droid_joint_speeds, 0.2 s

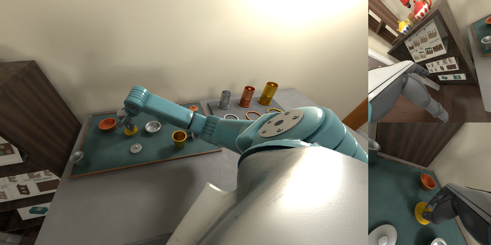R joints 44 30 -27 95 26 -79 26, 596 -259 852, -1 0 -100, 100 0 -1, 0, tips 15 37 124, 16 60 125, 7 44 66. L joints 117 61 -103 120 66 -70 64, 516 257 1015, 0 0 -100, -100 0 0, 96, tips 15 12 123, 21 -106 124, 4 -106 125. Torso joints 271. Base. Head -52 45. Camera 133 -64 1328, 44 -55 -71, -79 -62 0

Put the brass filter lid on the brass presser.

[0.09, 0.01, 0.03, 0.06, 0.05, -0.14, -0.01, 1.00, 0.000, 0.000, 0.000, 0.000, 0.000, 0.000, 0.000, 0.001, -0.012, 0.00, 0.00, 0.00, 0.00, 0.00, 0.00, 0.00, 0.00, 0.000, 0.000, 0.000, 0.000, 0.000, 0.000, 0.000, 0.000, 0.000, 0.000, 0.000, 0.000, 0.00, 0.00, 0.00]
